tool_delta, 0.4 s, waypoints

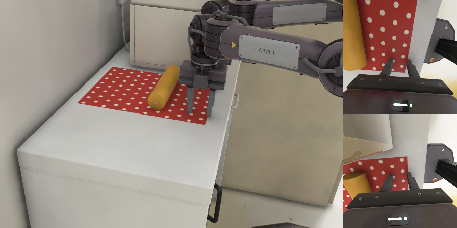R 136 471 1012, 0 100 0, 97 0 -23, 38. L 98 470 851, 1 100 0, 97 -1 -23, 38. Base. Camera 487, 3 50 87, 100 -6 0

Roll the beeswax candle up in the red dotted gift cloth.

R500501504500501500500 L499498506 B500500500
